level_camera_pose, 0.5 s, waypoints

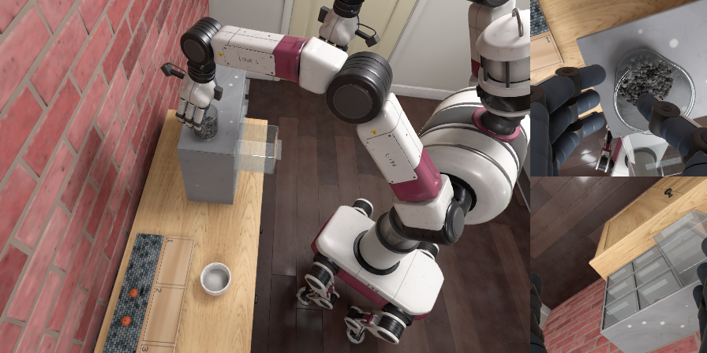R 215 539 702, 0 100 0, -59 0 -81, 126, tips 0 -75 145, 23 74 147, 0 74 147, -23 74 147. L -112 647 596, -13 99 5, 41 1 91, 30, tips 0 25 145, 23 -19 146, 0 -23 147, -23 -19 146. Camera 1040, 8 84 54, 100 -9 0
R554635425500600500441500419126t500500500i500500500m500500500r500500500 L472662399487599505541501591030t500500500i500500500m500500500r500500500

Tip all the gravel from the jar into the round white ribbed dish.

L476659404458589518541500591088t500529500i500468501m500472500r500467501
